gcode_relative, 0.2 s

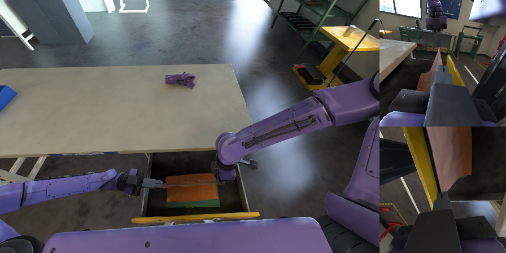R 276 -135 884, -21 1 -98, 98 -1 -21, 2. L 278 110 872, -13 -99 -2, -99 13 -4, 2. Base. Head -3 54. Camera 123 -4 1475, 58 -3 -81, -5 -100 0

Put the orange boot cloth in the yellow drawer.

T1 G91 G1 X-3.0 Y0.1 Z-2.1 A0.0 B0.2 C0.0 S0.4
T2 G91 G1 X-2.5 Y0.8 Z-2.5 A0.0 B0.0 C0.0 S0.0
